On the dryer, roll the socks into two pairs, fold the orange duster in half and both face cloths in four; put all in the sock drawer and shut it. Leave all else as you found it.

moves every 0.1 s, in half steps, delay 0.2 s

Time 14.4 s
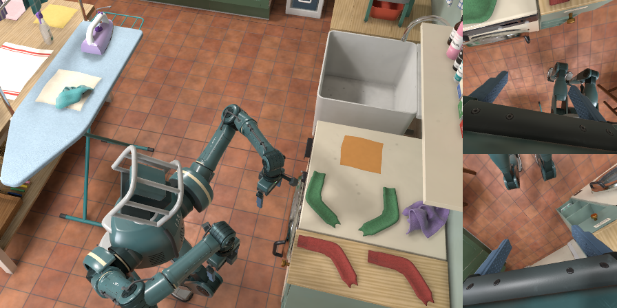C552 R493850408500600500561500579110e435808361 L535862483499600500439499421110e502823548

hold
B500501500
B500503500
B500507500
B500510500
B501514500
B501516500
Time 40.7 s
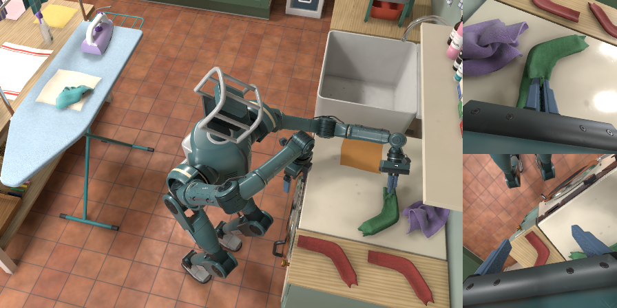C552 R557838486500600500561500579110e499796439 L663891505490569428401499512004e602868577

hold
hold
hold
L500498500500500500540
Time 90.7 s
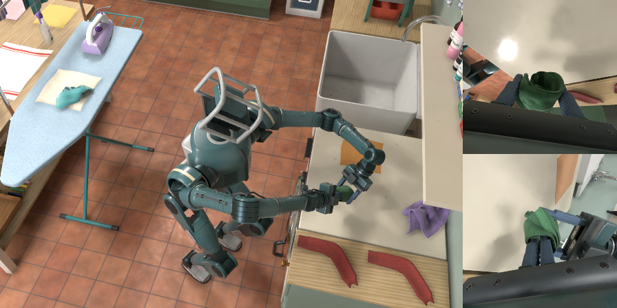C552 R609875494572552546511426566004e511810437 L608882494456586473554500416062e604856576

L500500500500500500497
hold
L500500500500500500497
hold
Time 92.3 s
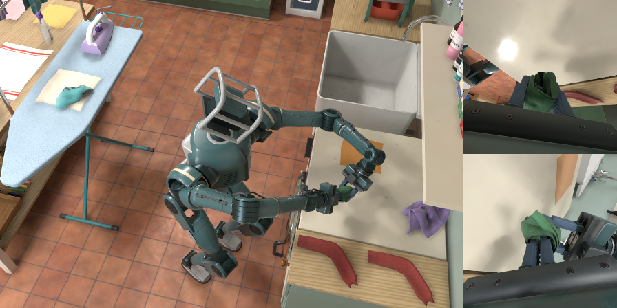C552 R609875494572552546511426566004e511810437 L608882494456586473554500416038e604856576

L500500500500500500497
hold
L500500500500500500497
hold
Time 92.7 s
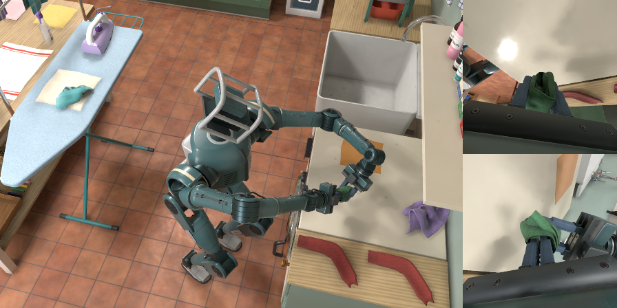C552 R609875494572552546511426566004e511810437 L608882494457586473554500416033e604856576

L498500500500500500497
hold
L500500500500500500497
R502500500
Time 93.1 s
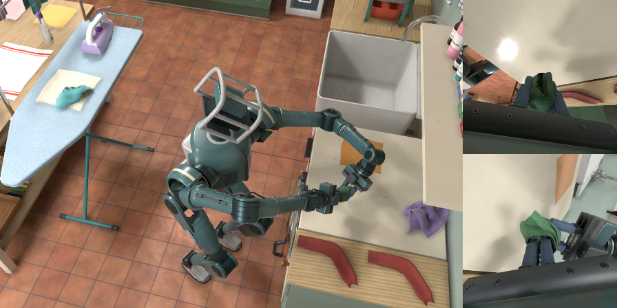C552 R609875494572552546511426566004e511810437 L608882494457586473554500416028e604856576

L500498498500500500497
hold
L498500500498502500497
L498500500
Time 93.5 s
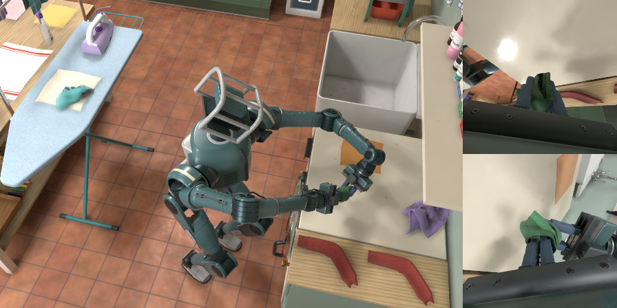C552 R609875494572552546511426566004e511810437 L608882494457586473554501416024e604856576

L498500500500500500497
hold
hold
hold
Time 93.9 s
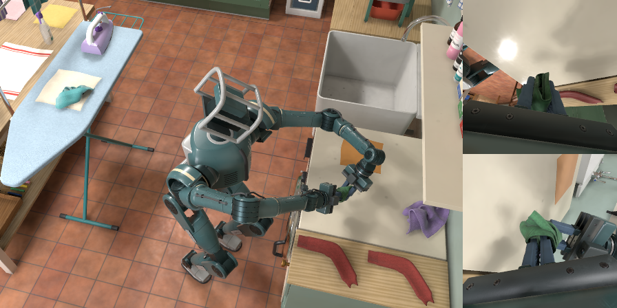C552 R609875494572552546511426566004e511810437 L608882494457586473554500416021e604856576

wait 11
R502500500500500500510
R502500500500500500506
L500498498500500502497
hold
L498500500500500500497
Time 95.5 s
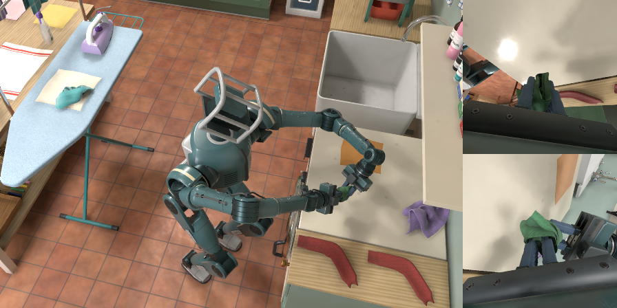C552 R609875494572552546511426567009e511810437 L608882494456586473553501415020e604856576

L498500500
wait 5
R500500500
R498498498
R496498496
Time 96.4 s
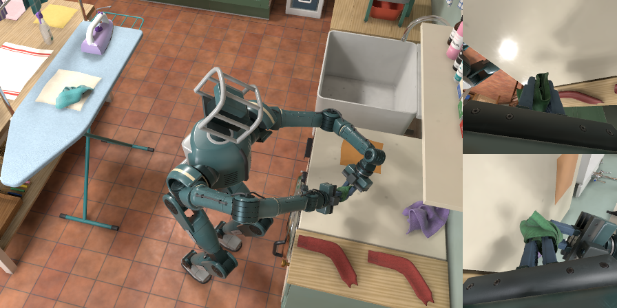C552 R609874494572552546511426566009e511810437 L608882494456586473553501415018e604856576

R494496497
R496496496 L500500500500500500497
R496496496
R494496497
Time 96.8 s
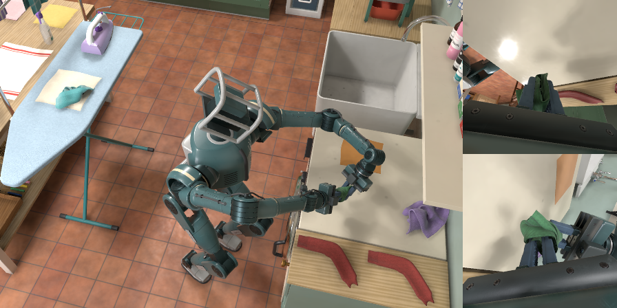C552 R608874493572552546511426566009e510809436 L608882494456586473553501415017e604856576

R494496497 L502500502500500500497
R496496496
R495496495 L502502500500500500497
hold
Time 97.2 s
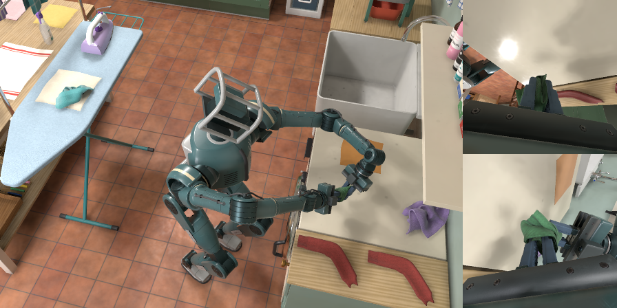C552 R607873493572552546511426566009e509809436 L608882494456586473553501415015e604856576

hold
hold
L502502504500498500493
L502500504500498500493
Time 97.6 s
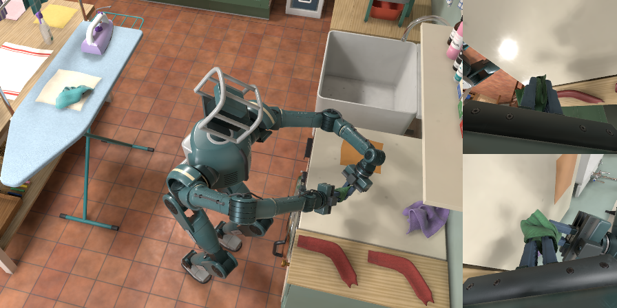C552 R606873492572552546511426566009e509808436 L608882494456586473553501415014e604856576

L502500502500500500494
L502502502500500500494
L502502502500500498495
hold
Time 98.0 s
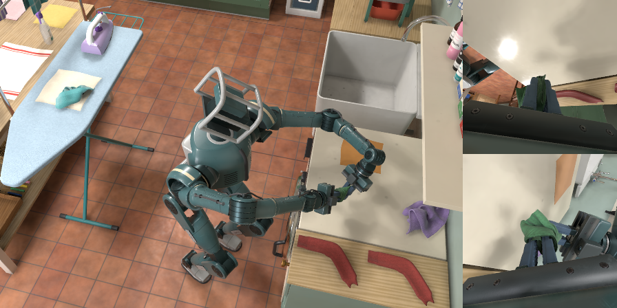C552 R606873492572552546511426566009e509808436 L608882494456585473553501415010e604857576

hold
hold
R498498498500502500507
hold
hold
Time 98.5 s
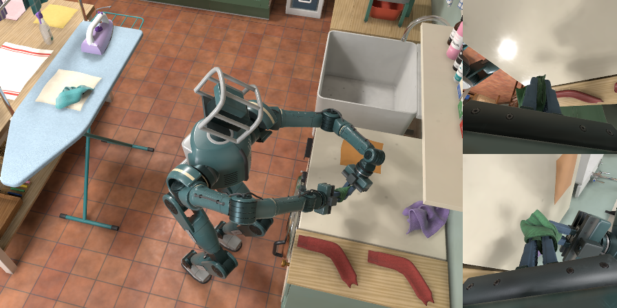C552 R606873492572552546511426566011e508808436 L608882494456586473553500415010e604857576

R500500498
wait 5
R498500498500500500495
hold
R500500498500500500497
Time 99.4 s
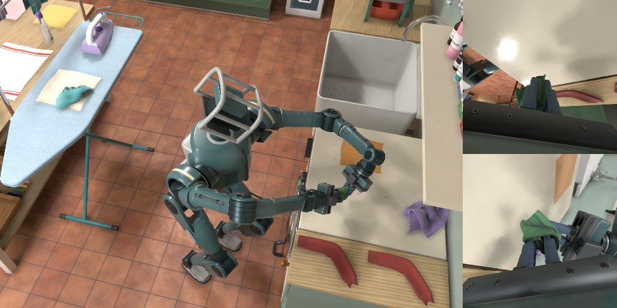C552 R606873492572552546512426566013e508808436 L608882494456586473553500415010e604857576

hold
R500500500500500500504 L500500502
hold
hold
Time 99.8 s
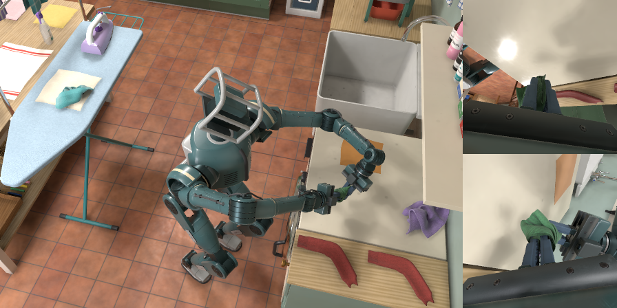C552 R606873492572552546511426566005e508808436 L608882494456586473554500416010e604857576

hold
R500500498
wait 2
R498498498494496497500
R498498496487492493500
R496496496487492491500
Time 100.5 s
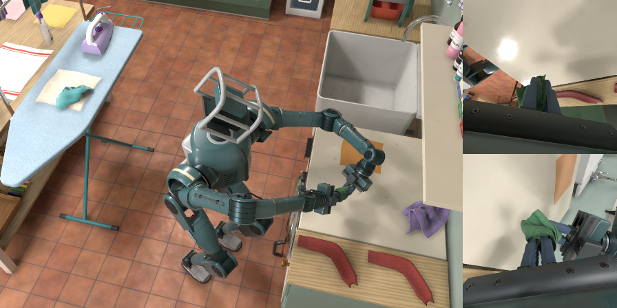C552 R606873492572552546510427568006e508808436 L608882494457586473554500416010e604857576

R496496496487492491500
R496496496487490491500
R498498498485490492500
R496498498485490492500
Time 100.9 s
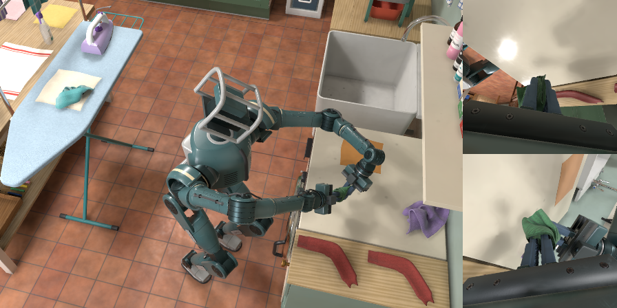C552 R605872492572552546501434575006e507808435 L608882494456586473554500416010e604857576

R496496498487490491500
R496496496487490491500
R496498496487490491500
R496498498487490491500
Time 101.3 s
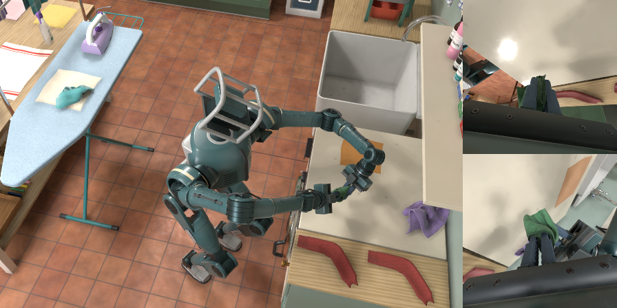C552 R605872491572552546491442581006e507807435 L608882494457586473554500416010e604857576

R496498498487492491500
R498498500491494495500
hold
hold
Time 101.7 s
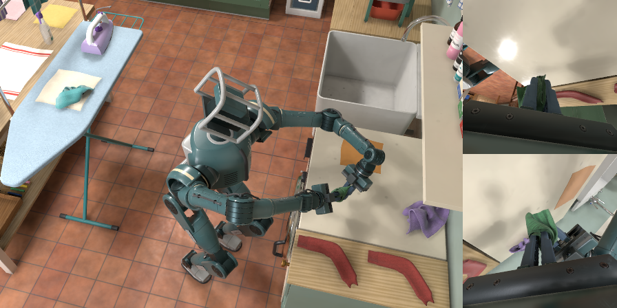C552 R604871491572552545483450585006e506806434 L608882494457586473554500416010e604857576

hold
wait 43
R498498498496496496500
R496498496491494495500
R496496496489492493500
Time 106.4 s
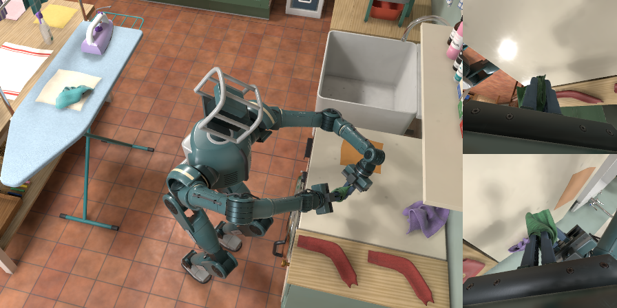C552 R604871491572552545482451585006e506807434 L608882494457586473554500416010e604857576

R496496496487492493500
R494496497487492491500
R494496497489492491500
R496496496489490493500
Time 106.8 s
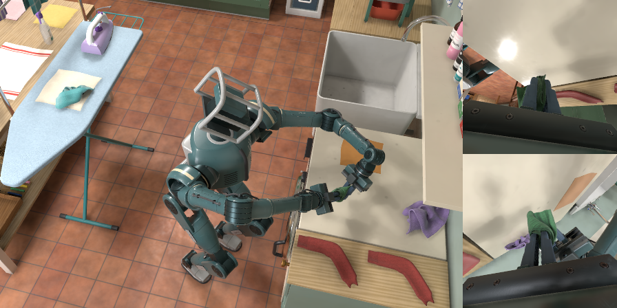C552 R603870490572553545475459588006e505806434 L608882494457586473554500416010e604857576

R496496496489492495500
R491492495491494495500
R487490491494496497500
R482488488496496496500
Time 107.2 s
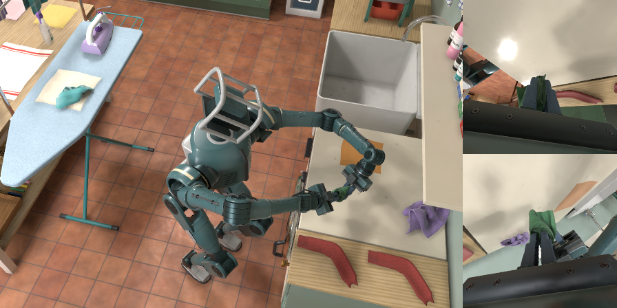C552 R602870489572553545468468589006e503805433 L608882494457586473554500416010e604857576

R476484487
R472480483498498498500
R468478482496498498500
R472482483
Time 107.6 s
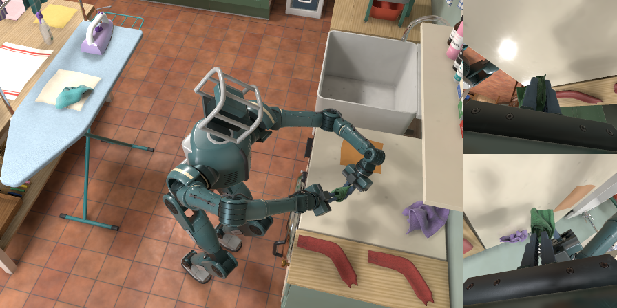C552 R597866487572552546465471589006e498802430 L608882494456586473554500416010e604857576

R480486488
R491492493
hold
hold
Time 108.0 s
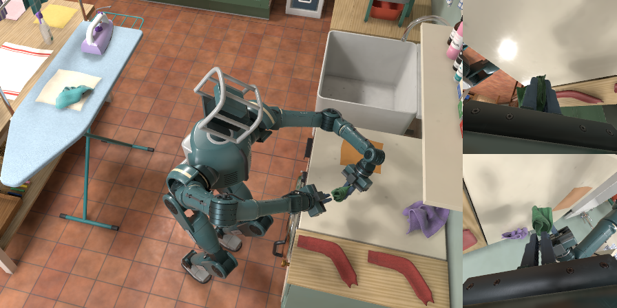C552 R592863483572552545464473589006e492800429 L608882494457586473554500416010e604857576

R497498492494498497540
R494496483487496495540
R491492473481494492540
R488490463473492491540
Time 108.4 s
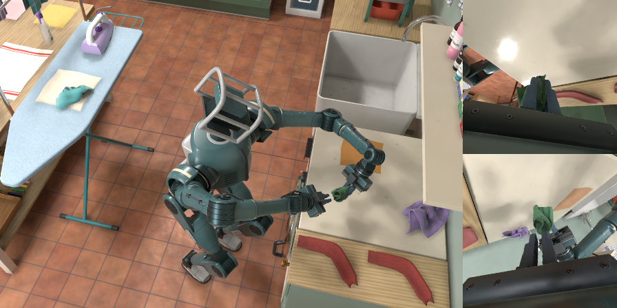C552 R592862482572553544462477590018e491799429 L608882494457586473554500416010e604857576

R485490459468492488540
R485490457466492488538
R487490457464492488500
R489490459464490488500
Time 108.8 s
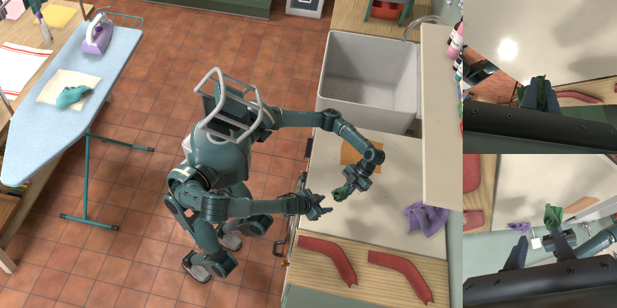C552 R589860473575556536456501590054e485794430 L608882494457586473554500416010e604857576

R490490463464490486500
R490492465464492486500
R492492469466490488500 L501500494498504496500
R495492472467490490500 L503500488493508493500
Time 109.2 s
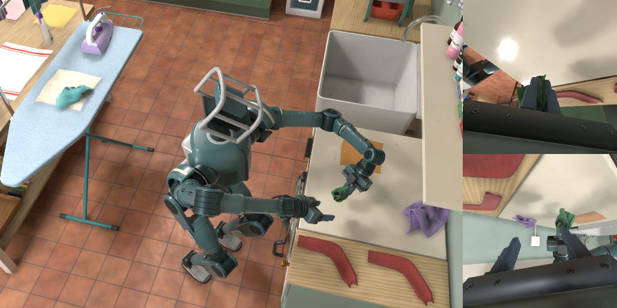C552 R586858465578556526452529583074e481789433 L608882494457586473554500416010e604857576

R495496474465488494500 L504500479490510487500
R495496478463486496500 L503502475486514484500
R497496478466486498500 L503502471484516480500
R497498478466486498500 L505502471481518478500
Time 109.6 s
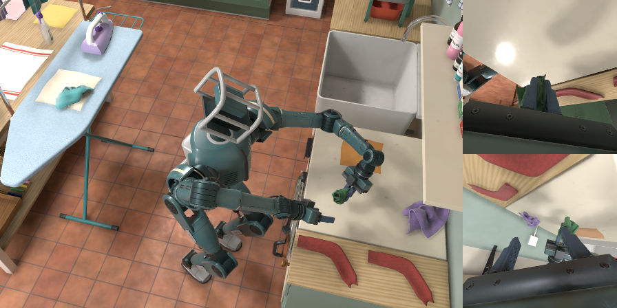C552 R585857459580558519447551567074e479786437 L609882490462587470547490412010e604857575

R498498480468486498500 L505500473484518480500
R498496484470486500500 L503502475484516482500
R498498486474488499500 L503502477486514484500
R499498488476490499500e499496506 L504502481486514484500
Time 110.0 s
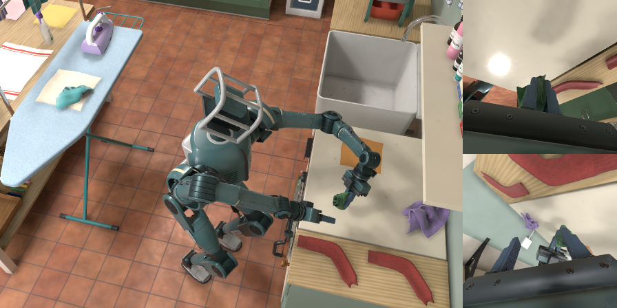C552 R585856455579560513442566547074e478784440 L609883484470588463533473409010e604858573

R501498488478490499500e498500500 L502502482488514485500
R500496486473488497500e498500500 L502502482488512483500
R500496486468486498500e498498502 L501502478484516480500
R500498486466486498500e500496504 L503502475481518478500
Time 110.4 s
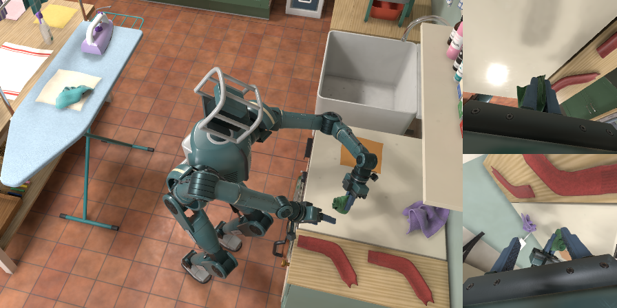C552 R585856452579561508440574530074e478783441 L610883480476588458520462410010e604859573

R503498488466486498500e500500498 L505504475481518478500
R503500488464484498500e498510482 L503504475481520478500
R503498490464484498500e496520466 L501504478481520478500
R505498491464484498500e498522466 L501508478482516482500
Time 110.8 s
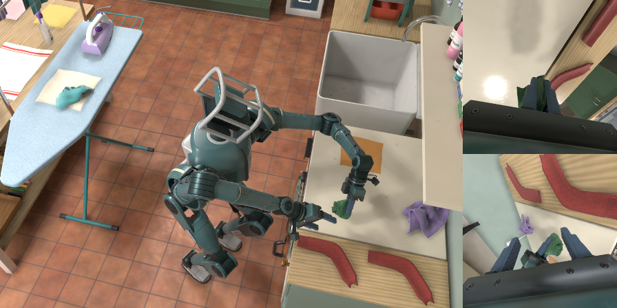C552 R585855450579561500439579503074e478784440 L611884475484584449501448414010e603861574

R505500493466482500500e501520472 L501518478480512488500
R505502493468480504500e503518477 L502528480479508494500
R505502493468480506500e503518477 L500536480478508499500
R505502495468478506500e505522475 L498536484482506498500
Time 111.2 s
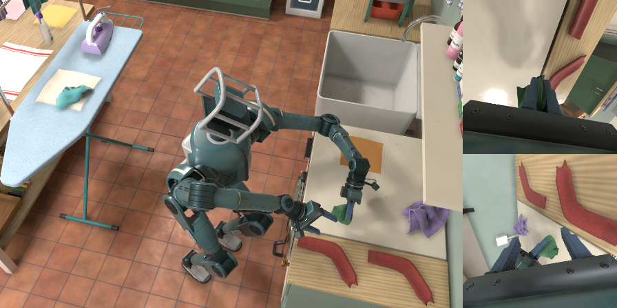C552 R586855448579561495440576475074e478788434 L611888470486578439488437423010e602865575

R508504497468478506500e507524473 L499528492486504498500
R509504495468478504500e509528473 L500518500492504499500
R509504495468480504500e509530473 L503514506
R509506495468480506500e511530475 L503512510
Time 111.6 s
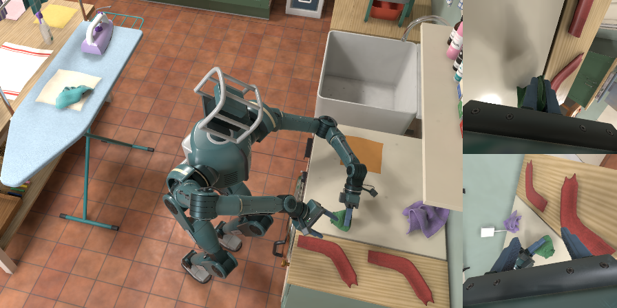C552 R588856447577563493443565449074e479793428 L610894468484571432484430431010e601870578

R509506495468478506500e514528478 L502508516
R511506495468478506500e513516492 L502504518
R511508495468478506500e514506502 L504504514
R512508497468478506500e516512498 L503502510
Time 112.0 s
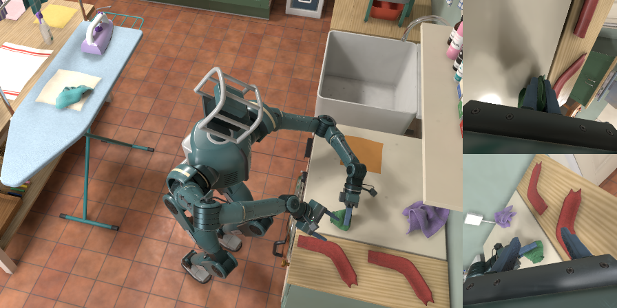C552 R590857446576564490450548428074e482798424 L611895471484571431484430431010e600871581

R513508494468480506500e516512496 L500500504
R513510492468480506500
R514510496468478506500
R513510494468478506500
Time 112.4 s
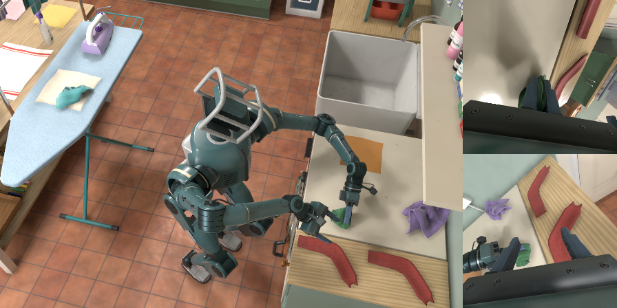C552 R592859445575565487461527412074e485800424 L611896472484571432484430431010e600871582

R513508494470480504500
R512508497476484503500e514508500
R510506497482488502500e511514495
R506504497488494501500e507510493
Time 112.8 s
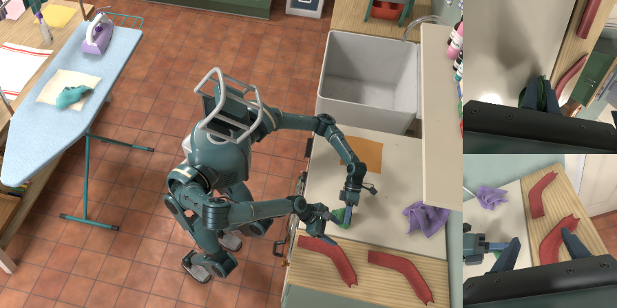C552 R595861444575564484475506403074e488800426 L611896472484571432484430431010e600871582

hold
hold
hold
hold
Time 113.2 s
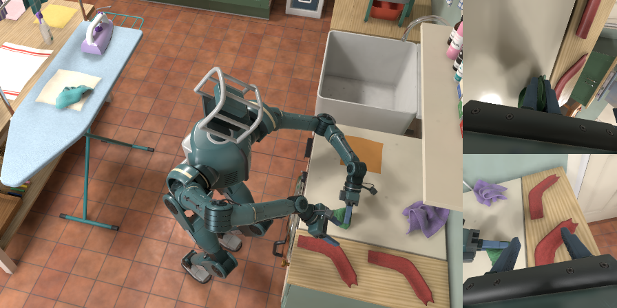C552 R596862444575564483477500403074e489802425 L611896472484571432484430431010e600871582

L497494494498500500540
L497488488498500500540
R500500500500498500500 L496486486500500500540
L499486488500500500540
L499488488500500500534
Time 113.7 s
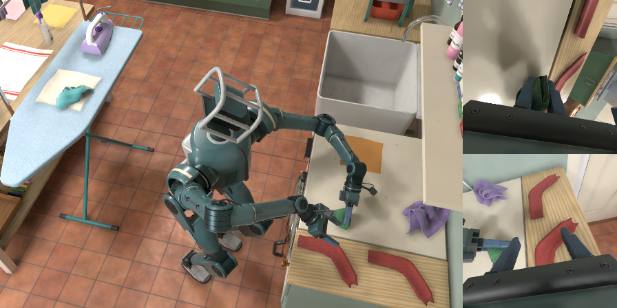C552 R596862444575564483477500403074e489802425 L611894471484571431484429431031e601870580

L499488488
L497490490
L497490492
L499494494
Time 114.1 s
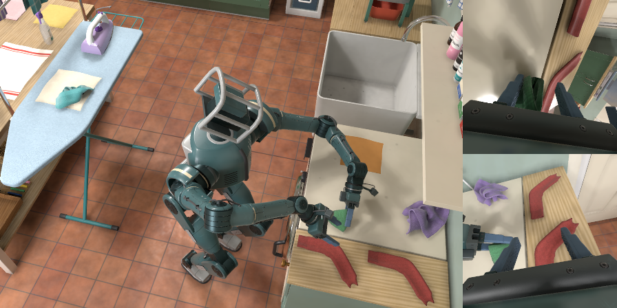C552 R596862444575564483478500402074e489802425 L610891468484571431484429431067e601869578

L502498498
L505500509
L510498519
L515496528
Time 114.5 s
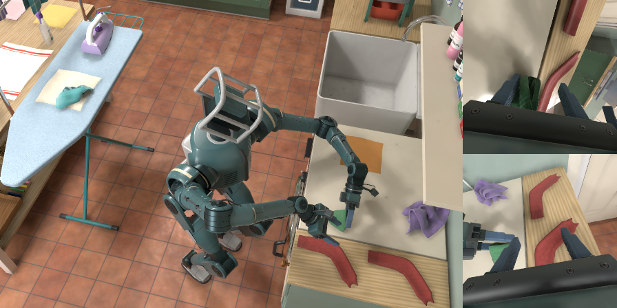C552 R596862443575564483478500402074e489802425 L610890467484571431484429431070e601869577

L518494536
L519490542
L517482542
L515466539
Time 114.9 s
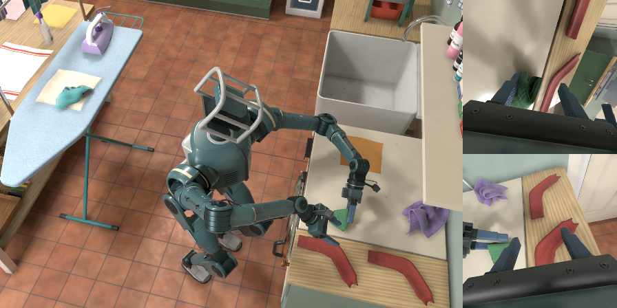C552 R596862444575564483478500402074e489802425 L614889474484571431485429431070e601868583

L510452533
L503444526
L500444520
L498456514
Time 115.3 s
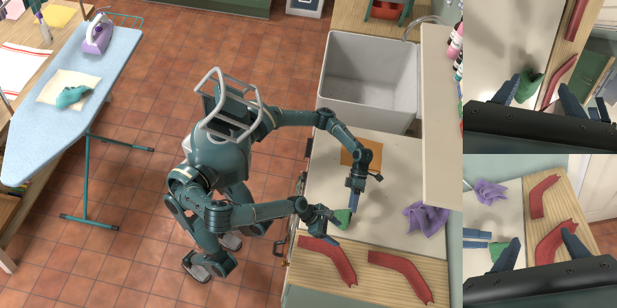C552 R596862444575564483478500402074e489802425 L617882482484571431485429431070e600865588

L497470510e503482506
hold
L500496500
hold
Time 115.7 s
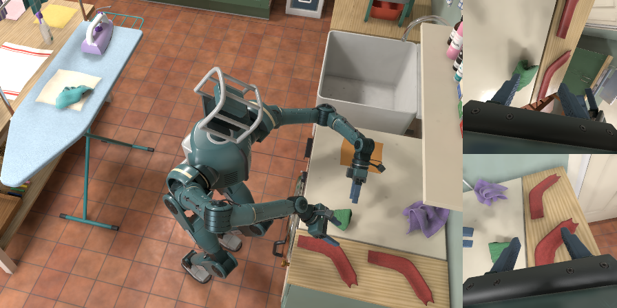C552 R596862444575564483478500402074e489802425 L616873485484571431484430431070e601861589

hold
R518510498
R538522496
R560536495
